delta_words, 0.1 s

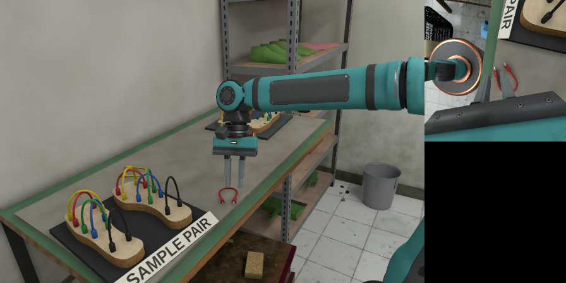R 31 427 712, -8 94 -33, -97 0 24, 22. Camera 490, -2 39 92, 100 6 0

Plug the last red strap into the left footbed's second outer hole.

R down 5
